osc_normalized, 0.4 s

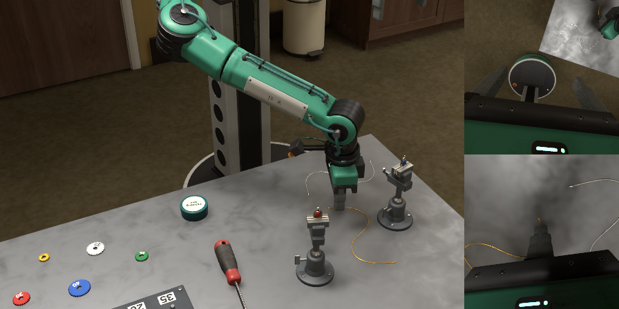R 700 -247 812, 2 1 -100, -87 50 -1, 0. L 577 -11 1153, 0 0 -100, 0 -100 0, 110. Camera 1438 -908 1668, -71 39 -59, 51 86 -5

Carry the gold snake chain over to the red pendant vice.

[0.003, 0.000, 0.158, 0.000, 0.000, 0.000, 1.00, 0.002, -0.002, -0.001, 0.000, 0.000, 0.000, -1.00]
